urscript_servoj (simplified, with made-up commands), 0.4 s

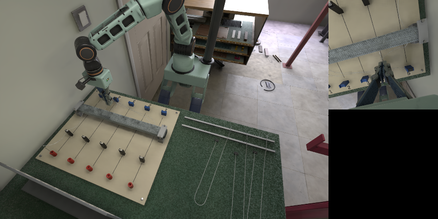R joints 0 31 -40 90 21 67 135, 484 -249 59, 0 0 -100, 1 -100 0, 0. Torso joints 236. Base. Camera 873 201 644, -58 -23 -78, -35 94 -2
servoj([0.0075, 0.5356, -0.6918, 1.5692, 0.3595, 1.1665, 2.3616])
rq_move(255)
set_torso([0.236])
set_base([0.000, 0.000, 0.0000])

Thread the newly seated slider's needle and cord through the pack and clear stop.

servoj([0.0225, 0.5933, -0.6757, 1.4752, 0.3817, 1.2050, 2.3834])
set_base([0.000, 0.000, 0.0001])
